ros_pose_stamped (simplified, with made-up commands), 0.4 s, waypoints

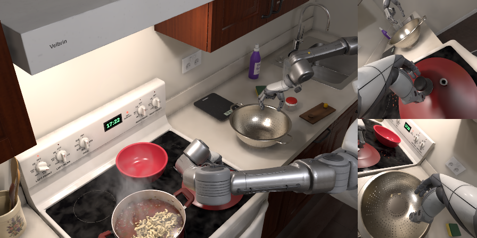R 562 -182 179, 0 1 -100, 91 42 0, 55, tips 13 15 134, 25 86 136, 7 87 135, -11 43 72. L 541 253 67, -1 1 -100, -21 98 2, 50, tips 13 -18 134, 26 -84 135, 6 -84 135, -11 -44 71. Base. Camera -188 1194 1248, 56 -57 -60, -72 -69 -1
right_pose: {position: {x: 0.5620, y: -0.1816, z: 0.1795}, orientation: {x: -0.538, y: -0.843, z: -0.003, w: 0.001}}
right_gripper: {position: 0.0555}
right_thumb: {thumb_x: 0.0127, thumb_y: 0.0150, thumb_z: 0.1341}
right_index: {index_x: 0.0254, index_y: 0.0863, index_z: 0.1357}
right_middle: {middle_x: 0.0069, middle_y: 0.0871, middle_z: 0.1352}
right_ring: {ring_x: -0.0106, ring_y: 0.0431, ring_z: 0.0715}
left_pose: {position: {x: 0.5408, y: 0.2526, z: 0.0666}, orientation: {x: 0.106, y: -0.994, z: -0.008, w: 0.006}}
left_gripper: {position: 0.0498}
left_thumb: {thumb_x: 0.0132, thumb_y: -0.0176, thumb_z: 0.1339}
left_index: {index_x: 0.0257, index_y: -0.0836, index_z: 0.1354}
left_middle: {middle_x: 0.0064, middle_y: -0.0837, middle_z: 0.1354}
left_ring: {ring_x: -0.0111, ring_y: -0.0436, ring_z: 0.0712}
base: {forward: 0.0000, left: 0.0000, turn_left: 0.000}

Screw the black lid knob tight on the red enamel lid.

right_pose: {position: {x: 0.5623, y: -0.1824, z: 0.1789}, orientation: {x: -0.538, y: -0.843, z: -0.003, w: 0.000}}
right_gripper: {position: 0.0564}
right_thumb: {thumb_x: 0.0124, thumb_y: 0.0152, thumb_z: 0.1341}
right_index: {index_x: 0.0255, index_y: 0.0861, index_z: 0.1357}
right_ring: {ring_x: -0.0106, ring_y: 0.0431, ring_z: 0.0716}
left_pose: {position: {x: 0.5401, y: 0.2518, z: 0.0687}, orientation: {x: 0.171, y: -0.985, z: -0.002, w: 0.000}}
left_thumb: {thumb_x: 0.0128, thumb_y: -0.0175, thumb_z: 0.1339}
left_index: {index_x: 0.0256, index_y: -0.0827, index_z: 0.1354}
left_ring: {ring_x: -0.0111, ring_y: -0.0431, ring_z: 0.0706}
base: {forward: -0.0001, left: -0.0008, turn_left: 0.000}
